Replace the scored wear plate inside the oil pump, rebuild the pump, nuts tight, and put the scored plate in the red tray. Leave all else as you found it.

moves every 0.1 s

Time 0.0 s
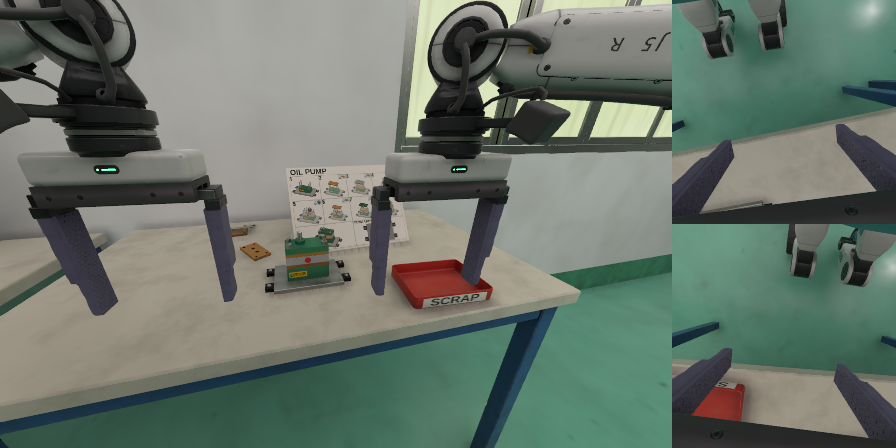C521 R532548316501600500401501483128e596494278 L450547305500600500401500483128e401492249 E491521

hold
R500498500 L500498500
R500491500e500491500 L500491500e500491500
R500483500e500482500 L500483500e500482500
R500478500e500478500 L500477500e500478500
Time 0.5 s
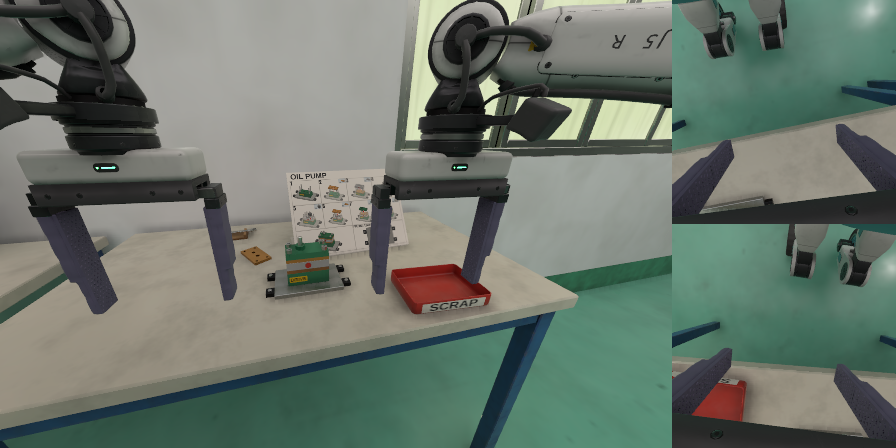C521 R532548316501600500401501483128e596495278 L450547305500600500401500483128e401493249 E491521

R500474500e499478500 L500474500e501478500
R500475500e499478500 L500476500e501479500
R500479500e500479500 L500479500e500480500
R500481500e500480500 L500480500e500480500
R500481500e500480500 L500480500e500480500
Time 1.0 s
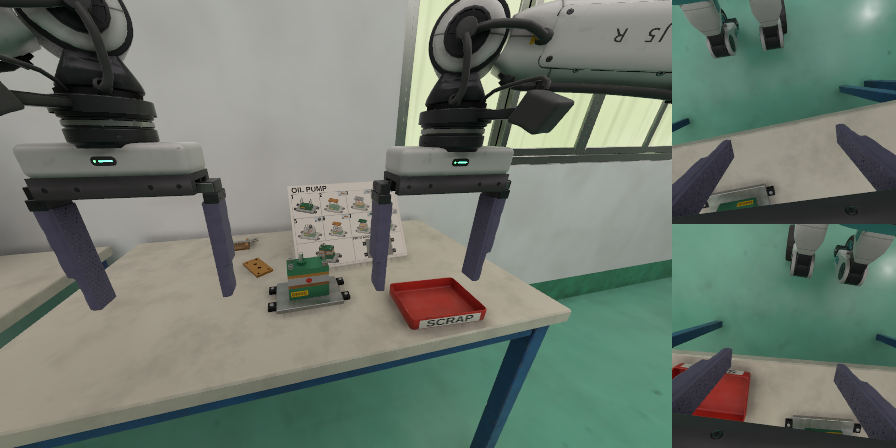C521 R532546316500600500401501483128e596495278 L450545305500600500401500483128e401493249 E491521

R500482500e501481500 L500483500e500480500
R500488500e502483501 L500489500e498483500
R500496500
L500499500
hold
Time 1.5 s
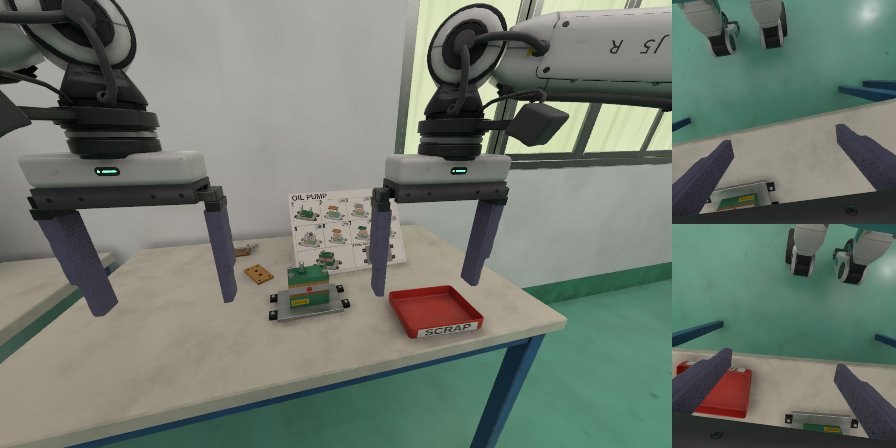C521 R532549316501600500401501483128e596494278 L450547305500600500402500483128e401492249 E491521

hold
hold
B502500498
B510500491
B524500479
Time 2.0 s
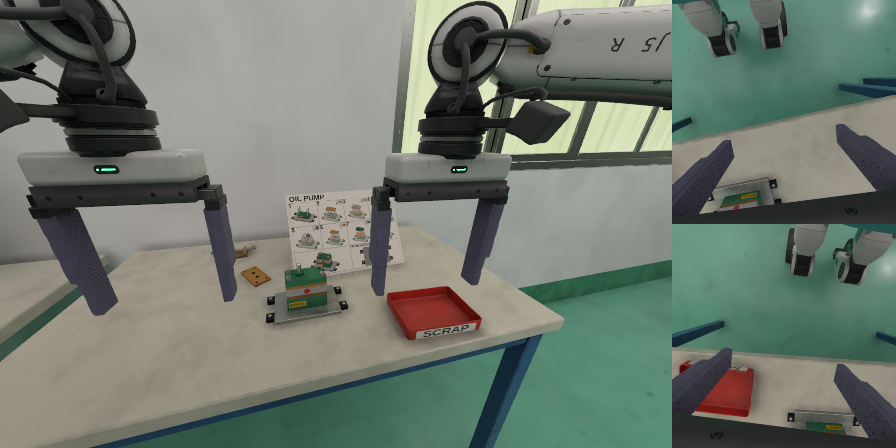C521 R532548316501600501401501483128e596494279 L450547305500600500401500483128e401492250 E491521

B539499467
R501502503 B549498458
L501501502 B555497452
B557497450
B554498453
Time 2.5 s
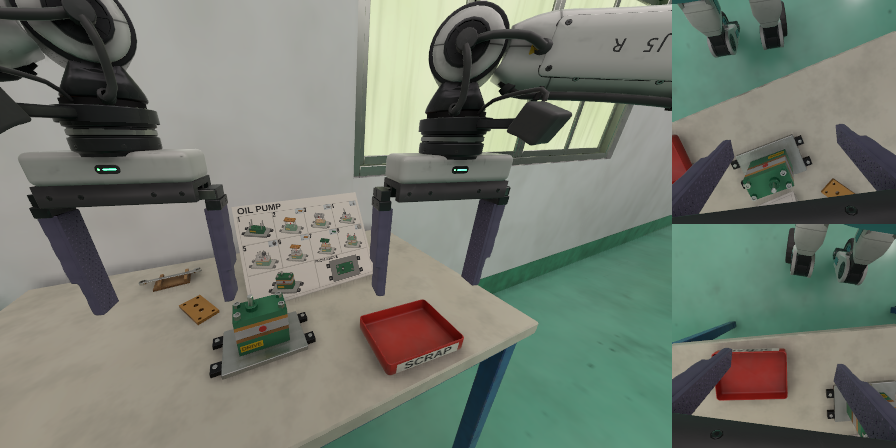C521 R532548316500600500401501483128e595494277 L450547305500600500401500483128e401492244 E491521

B547499459
B536499469
B522499481
L500499498 B508499492
R499498498
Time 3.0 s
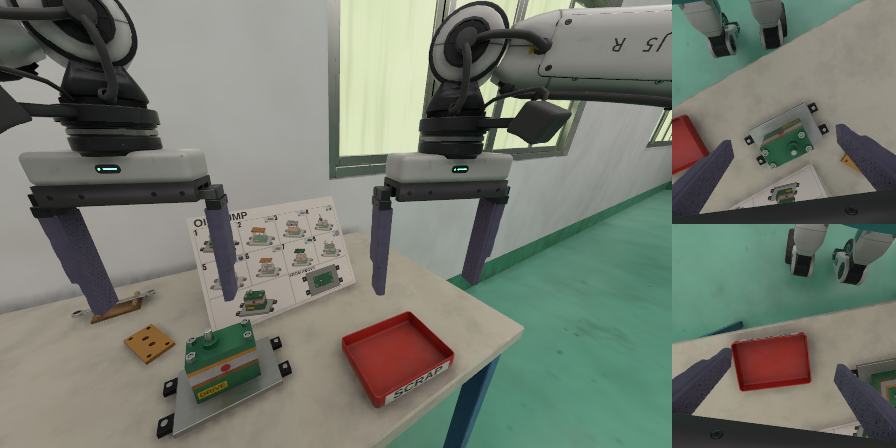C521 R532548315500600500401500483128e596494278 L450547305500600500401500483128e401492249 E491521

L499499498
hold
hold
hold
hold
E503502
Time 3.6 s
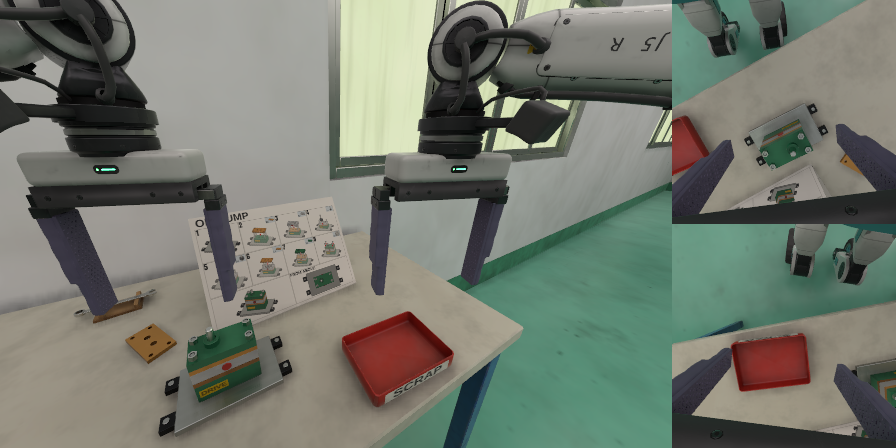C521 R532548316501600500401501483128e596494278 L450547305500600500401500483128e401492249 E491521

E521511
E551526
E582541
E600551
E600551
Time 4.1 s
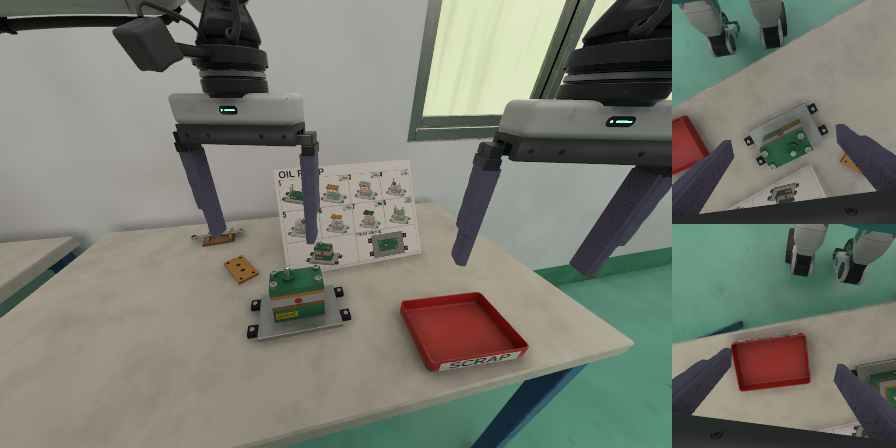C531 R561544300501600500402501519128e608490243 L480543319500600500402500518128e415488284 E511532

E580541
E548525
hold
hold
hold
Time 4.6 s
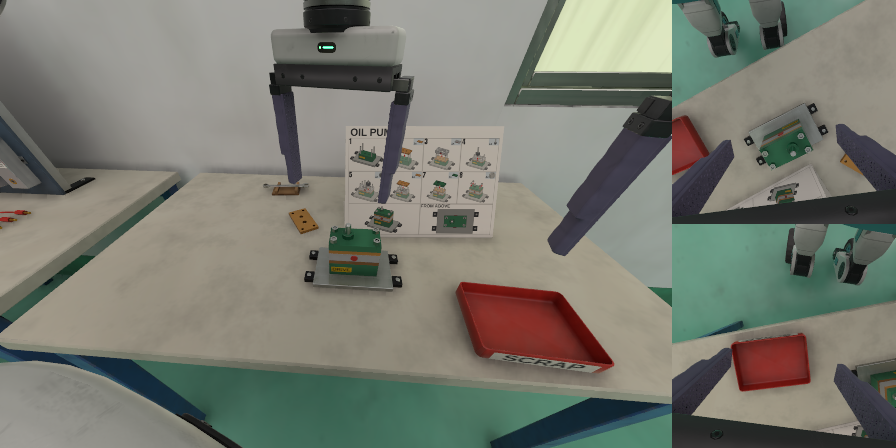C538 R576541286501600500408501540128e609487220 L501540322500600500408500540128e430485302 E524538

hold
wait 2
R512500494 L499510507500508500460
R525500489500500501500 L498522514500517500460
R531500486 L498532520500524500460
R531501486e512510481 L497537524500529500500e497521516
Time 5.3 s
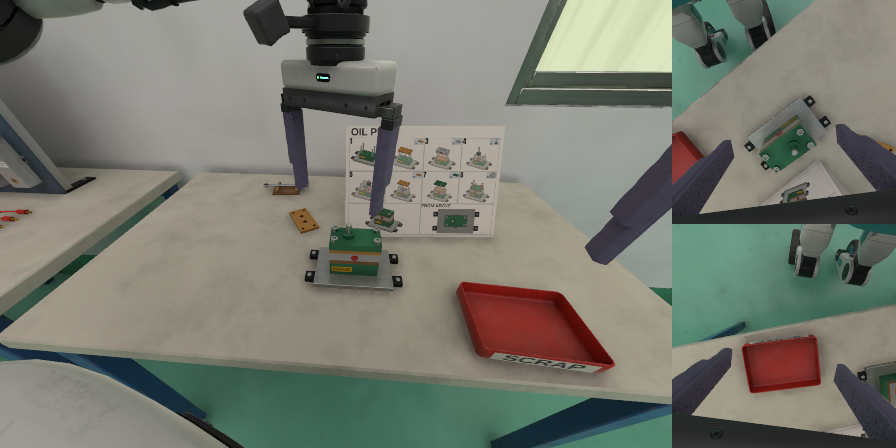C538 R585541282499600500408499540128e614491214 L501549327500600500420500560124e429491307 E524538

R526500488 L496538523500529500460e497520514
R519499491 L498535519501526500460
R510500496 L499529513501521500460
R503500499 L499522508500516500460
L499512504500509499460
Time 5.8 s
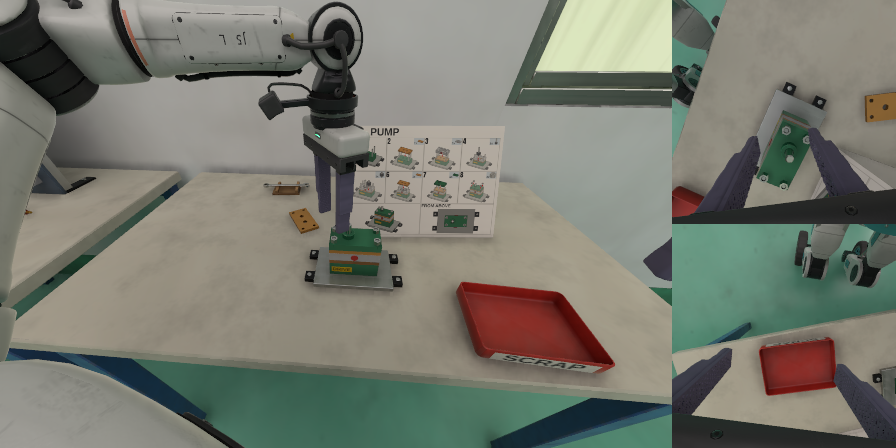C538 R594541278499600500408499540128e617494209 L499565336500600500452500588061e428501314 E524538

L499503501501502500471
L500499500501500500500
hold
R500500500 L500500500
hold
hold
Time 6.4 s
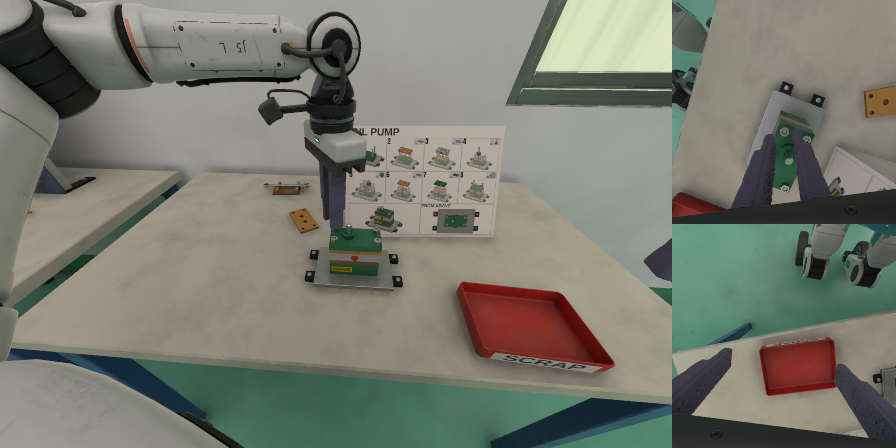C538 R594541278500600500408500540128e617494209 L499567337500600500457500590021e428501314 E524538

L501509500
L501519501
L501523501
L501522500e501506503
L501518500500501500500e501504502
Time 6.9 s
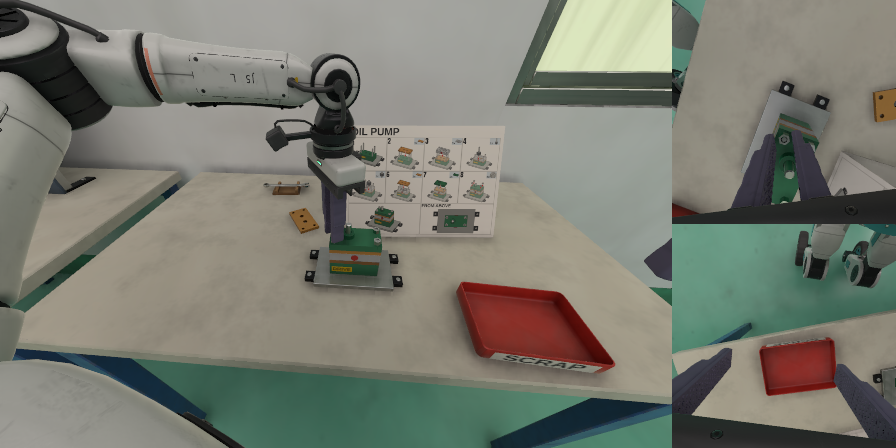C538 R594541278500600500408500540128e617493209 L500577337500600500457500590021e428504316 E524538

L500513500500501500479
L500507500
hold
hold
hold
hold
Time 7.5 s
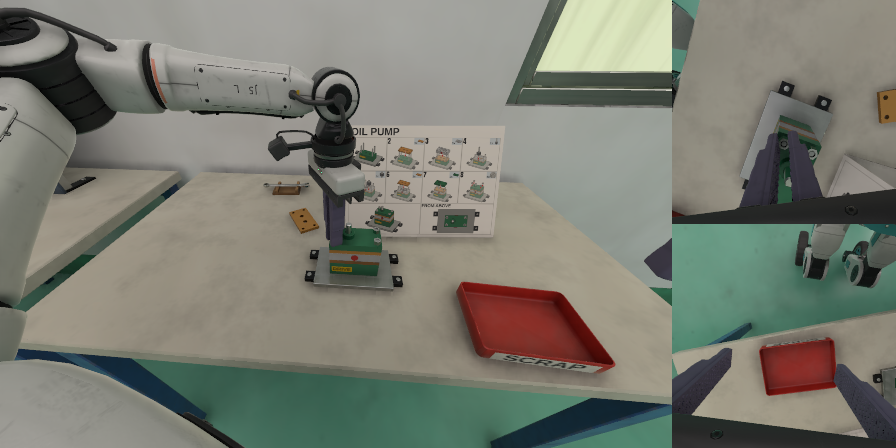C538 R594541278500600500408500540128e617493209 L500580337500600500457500590012e428506316 E524538

L500499500500496500500
L500499500500476500500
L500499500500455500500e502491496
L500499500500446500500
L500499500500445500500e503489495
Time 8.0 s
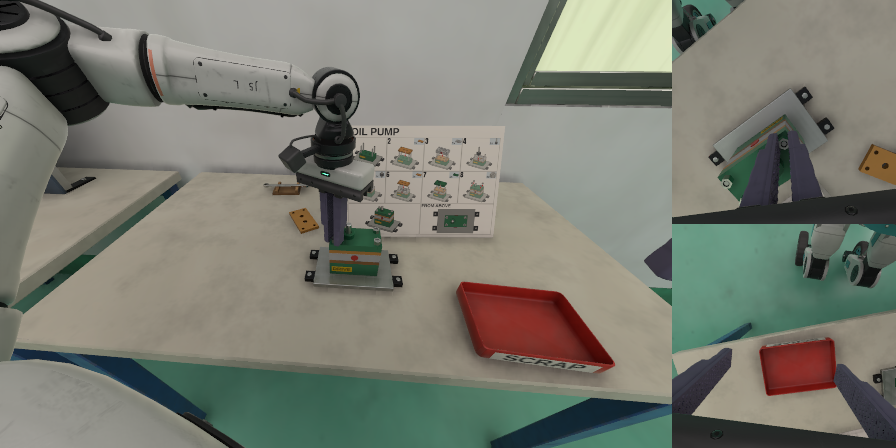C538 R594541278500600500408500540128e617493209 L500580337500600500410500544012e429503315 E524538

L500499500500445500500
L500499500500445500500e504488494
L500499500500445500500
L500499500500445500500e501495497
L500499500500445500500
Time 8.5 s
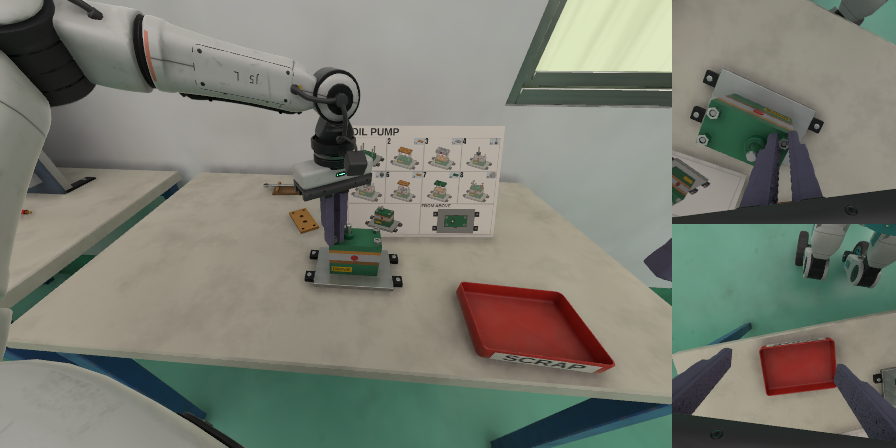C538 R594541278500600500408500540128e617494209 L500580337500600500412500452012e430498312 E524538

L500499500500445500500e499501500
L500499500500444500500
L499499500500444500500e499500500
L499499500500445500500
L499499500500445500500e499501501
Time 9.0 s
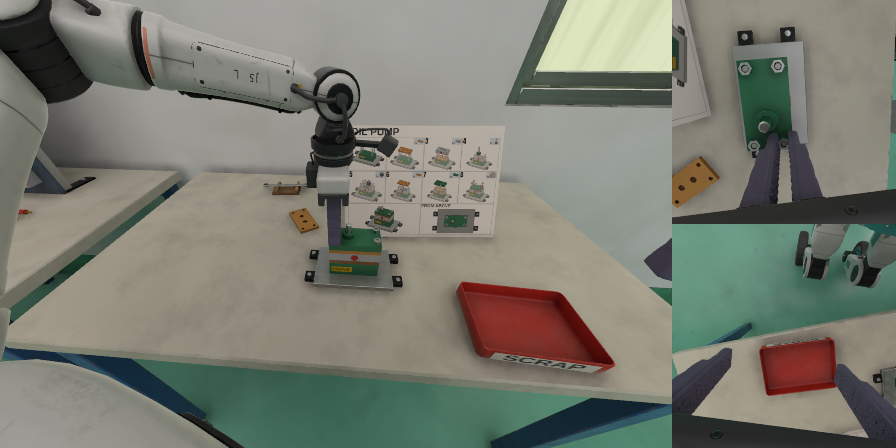C538 R594541278500600500408500540128e617493209 L500580337500600500511500401012e431497312 E524538

L499499500500445500500
L499499500500445500500e499501500
L499499499500445500500
L499499499500445500500e499501501
L500499499500445500500
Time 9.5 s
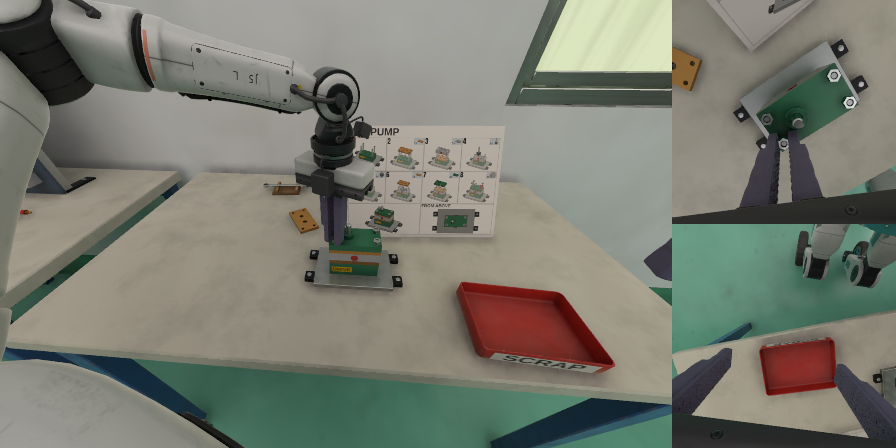C538 R594541278500600500408500540128e617493209 L500580337500600500587500451012e430498312 E524538

L500499499500444500500e500501500
L500499499500444500500
L500499499500445500500e499501500
L500499499500445500500
L500499499500445499500e499501501
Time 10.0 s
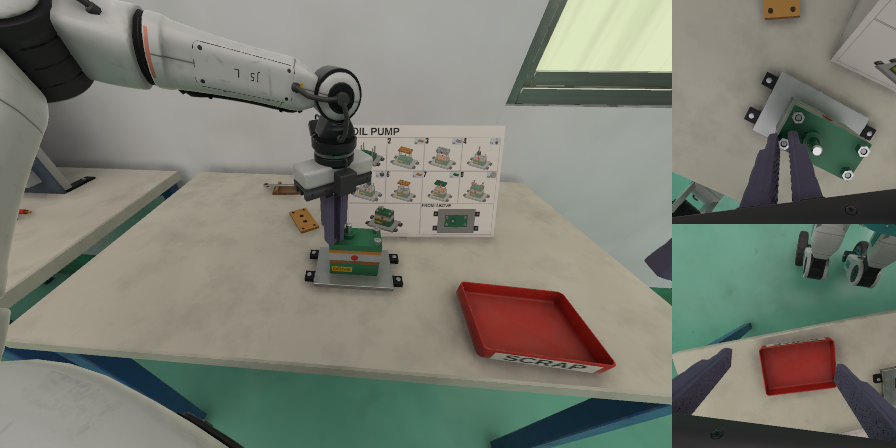C538 R594541278500600500408500540128e617493209 L500580337499600500579500562012e431497312 E524538

L500499499500445499500
L500499499500449499510
L500499499500468500505
hold
hold
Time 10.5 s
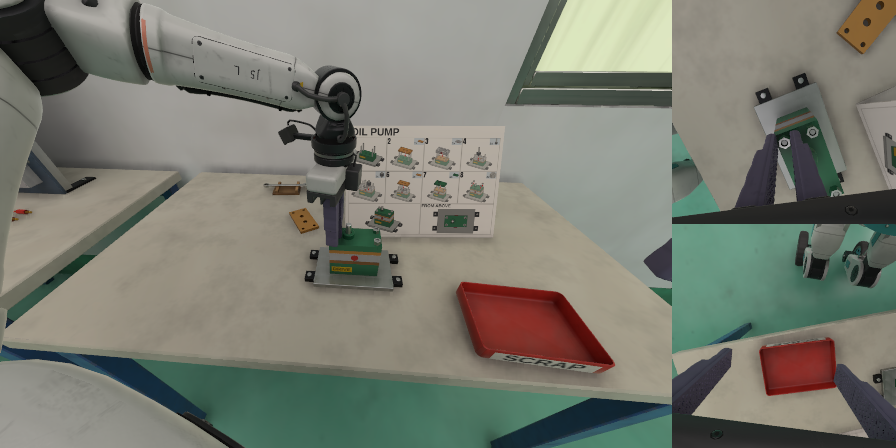C538 R594541278500600500408500540128e617494209 L500580337499600500530500595017e432495311 E524538

L500499500500502500500
L500494501500512500500
L500490500500524500504
L500493500500539500500
L500498500500551500500
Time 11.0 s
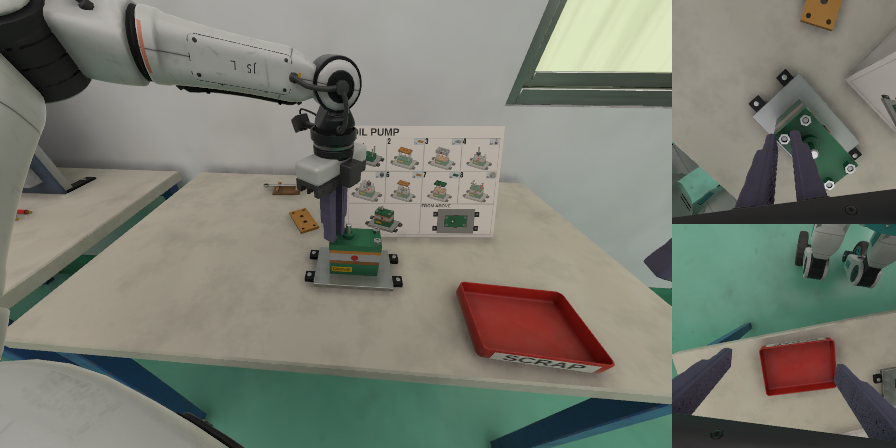C538 R594541278500600500408500540128e617494209 L500576337500600500570500572017e430497312 E524538

L500500500500555500500
L500500500500556500500
L500500500500556500500e497510505
L500500500500556500500
L500500500500556500500
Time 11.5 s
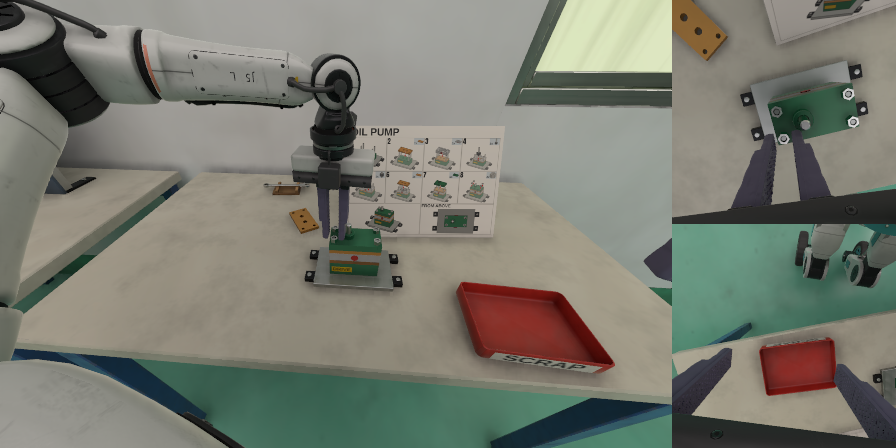C538 R594541278500600500408500540128e617494209 L500576337500600500596500472021e428503315 E524538

L500500500500556500500e498509504
L500500500500556500500
L500500500500556500500
L500500500500556500500e499507503
L500500500500556500500
